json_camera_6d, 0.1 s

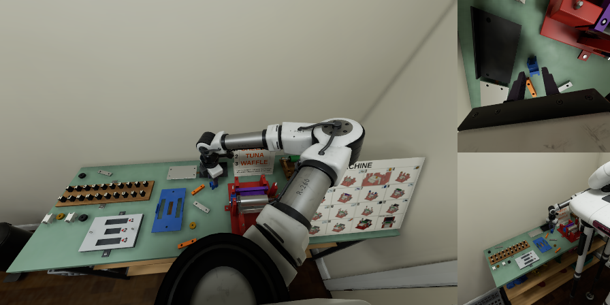R -72 121 692, 0 68 73, 57 60 -56, 33. Base. Camera 656, 0 -68 -73
{"arm": {"position": [-0.072, 0.121, 0.692], "rotation": [0.820, -0.420, 0.388, 0.572, 0.602, -0.557], "gripper": 0.033}, "base": [0.000, 0.000, 0.000]}

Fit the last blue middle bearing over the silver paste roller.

{"arm": {"position": [-0.072, 0.140, 0.713], "rotation": [0.810, -0.430, 0.398, 0.586, 0.595, -0.550], "gripper": 0.033}, "base": [0.000, 0.000, 0.000]}
